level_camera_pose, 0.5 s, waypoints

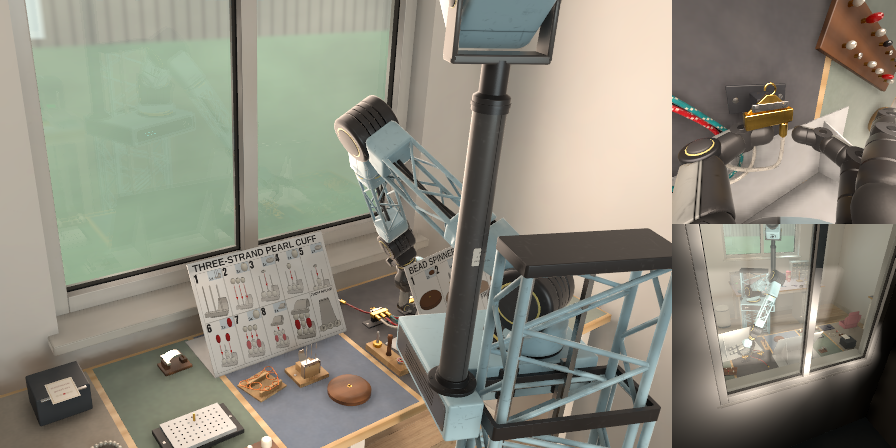R 316 1012 1731, 40 87 28, 71 -49 51, 21, tips 0 -25 158, 30 121 161, 0 20 160, -30 121 160. Camera 1054, 2 40 92, 100 -4 0
R579753683540587528571451551021t500500500i500500500m500500500r500500500

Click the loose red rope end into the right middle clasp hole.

R565739681528593522574464557021t500502500i500505496m500501500r500504496
